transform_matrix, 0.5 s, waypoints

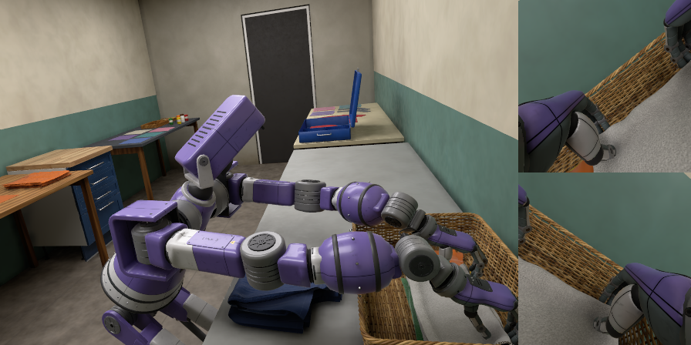R 839 -170 66, 23 4 -97, 97 10 24, 25, tips 15 27 124, 21 67 126, 4 67 125, -13 67 121. L 811 23 61, 23 3 -97, -97 -6 -23, 25, tips 15 -27 124, 21 -67 125, 4 -67 125, -12 -67 122. Base. Camera 673 -861 608, -37 89 -28, 93 35 -12
right matrix: -0.110 0.966 0.234 0.839 0.994 0.104 0.039 -0.170 0.014 0.237 -0.972 0.066; gripper: 0.025; thumb: 0.015 0.027 0.124; index: 0.021 0.067 0.126; middle: 0.004 0.067 0.125; ring: -0.013 0.067 0.121
left matrix: 0.063 -0.971 0.233 0.811 -0.998 -0.057 0.031 0.023 -0.017 -0.234 -0.972 0.061; gripper: 0.025; thumb: 0.015 -0.027 0.124; index: 0.021 -0.067 0.125; middle: 0.004 -0.067 0.125; ring: -0.012 -0.067 0.122
base: 0.000 0.000 0.000

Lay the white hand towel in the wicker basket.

right matrix: -0.092 0.948 0.305 0.855 0.995 0.080 0.054 -0.166 0.027 0.309 -0.951 0.068; gripper: 0.028; thumb: 0.015 0.025 0.124; index: 0.021 0.069 0.126; middle: 0.004 0.069 0.125; ring: -0.013 0.069 0.121
left matrix: 0.064 -0.949 0.308 0.827 -0.998 -0.053 0.045 0.025 -0.026 -0.310 -0.950 0.065; gripper: 0.028; thumb: 0.015 -0.025 0.124; index: 0.021 -0.068 0.125; middle: 0.004 -0.068 0.125; ring: -0.012 -0.069 0.122
